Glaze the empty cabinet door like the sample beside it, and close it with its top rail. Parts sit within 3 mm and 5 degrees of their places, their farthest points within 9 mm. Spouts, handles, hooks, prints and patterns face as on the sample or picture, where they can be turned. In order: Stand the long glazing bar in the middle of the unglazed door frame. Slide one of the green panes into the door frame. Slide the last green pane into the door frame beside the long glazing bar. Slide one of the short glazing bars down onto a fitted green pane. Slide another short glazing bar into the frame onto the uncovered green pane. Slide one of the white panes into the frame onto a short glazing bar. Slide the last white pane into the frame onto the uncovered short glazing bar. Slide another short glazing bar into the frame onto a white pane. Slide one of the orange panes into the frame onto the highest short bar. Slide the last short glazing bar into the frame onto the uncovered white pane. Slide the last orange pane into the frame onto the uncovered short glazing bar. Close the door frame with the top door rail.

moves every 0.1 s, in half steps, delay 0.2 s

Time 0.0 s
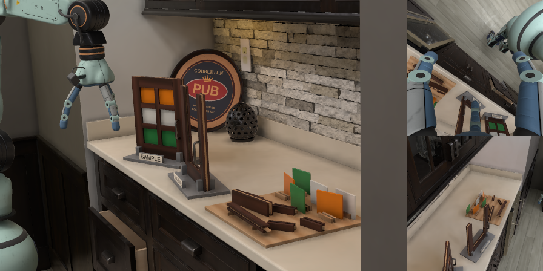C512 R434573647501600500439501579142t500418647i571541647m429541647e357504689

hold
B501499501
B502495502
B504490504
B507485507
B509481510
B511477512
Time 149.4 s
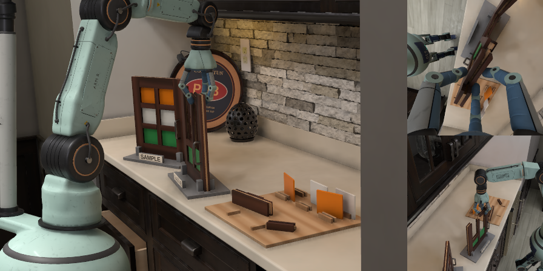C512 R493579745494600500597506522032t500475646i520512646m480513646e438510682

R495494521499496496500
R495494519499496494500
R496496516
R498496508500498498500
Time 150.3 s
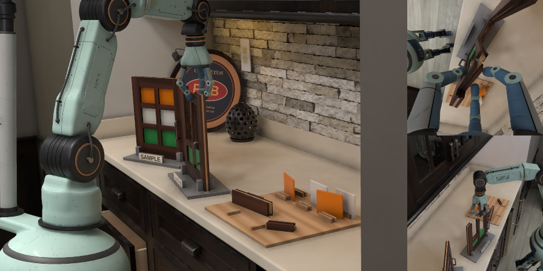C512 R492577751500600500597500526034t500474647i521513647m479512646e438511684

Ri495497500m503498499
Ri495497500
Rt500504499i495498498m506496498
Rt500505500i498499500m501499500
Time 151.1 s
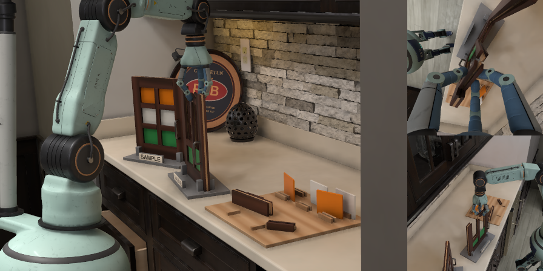C512 R492577751500600500597500526019t500476647i512508646m488508646e438511684

Rt500517492i488490491m512489491
Rt500518492i488489492m512489492
Ri489489492m511489492
R500500500m511488492
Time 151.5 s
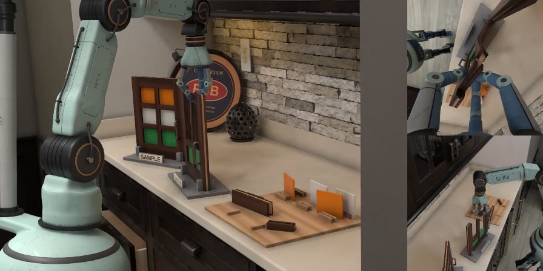C512 R492578751500600500597500526011t500476646i506506643m494506643e438511684

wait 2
R500500500500502500500i489488491m510487491
hold
R502504500500502500500
R500508500i490487491m509486491
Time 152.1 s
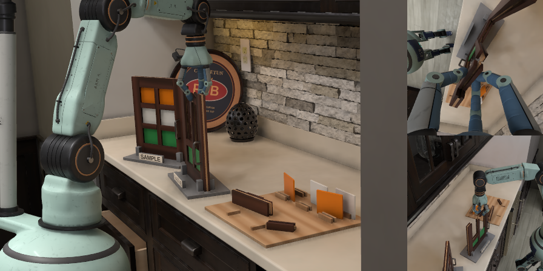C512 R492578751500600500597500525010t500476646i506505644m494505644e438511684

R500514500
R500518500
hold
Ri491487492m508486492
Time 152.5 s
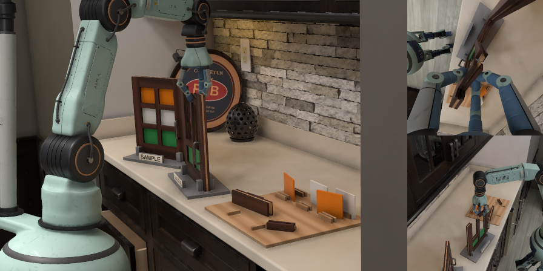C512 R493579751500600500597500525010t500476646i506505644m494505644e438511684

hold
R500504500
Ri492487492m507485492
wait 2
Rt500519491i493487493m506485493
R500504500500502500500
R500508500
R500512500
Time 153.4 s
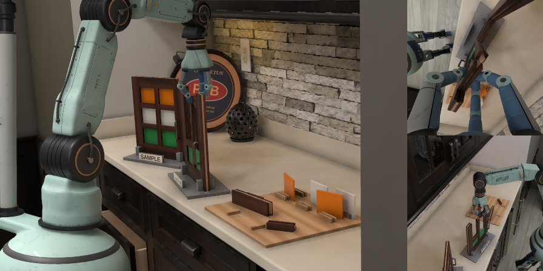C512 R493580751500600500597500525010t500476646i506505644m494505644e438511684

R498516500m505485493
R498516500
hold
R500506500i494487494m505485494
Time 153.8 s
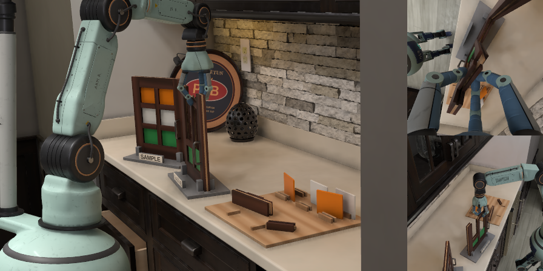C512 R493582751500600500597500524010t500476646i506505644m494505644e438511685

hold
hold
hold
R498504500i495486493m504486494
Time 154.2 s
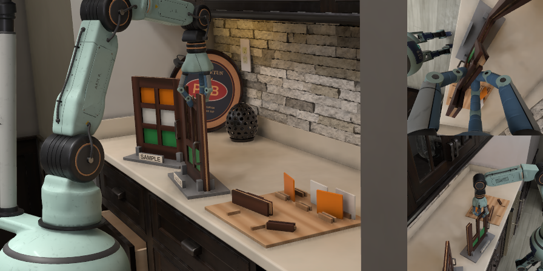C512 R493582751500600500597500524010t500475646i506504644m494504644e438511685

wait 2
Rt500510496i496494497m503495497
Rt500501500i499500500m501500500
Rt500498500i502501500m498501500
Rt500496500i504501500m496501500
Rt500492500i514506501m486506501
